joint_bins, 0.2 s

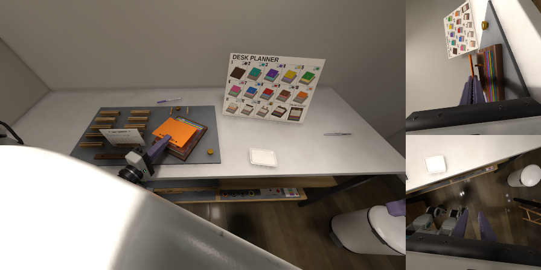R joints 119 74 -104 124 -76 97 -130, 350 -320 1031, 0 0 -100, 0 -100 0, 30. L joints 34 76 -109 127 -73 -77 -141, 390 298 891, 99 -8 -10, -10 1 -99, 2. Torso joints 380. Base. Head 24 52. Camera 139 31 1343, 57 25 -78, 41 -91 0

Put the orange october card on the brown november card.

128 128 128 128 128 128 128 60 127 127 127 126 126 128 129 0 128 128 128 128 128 128
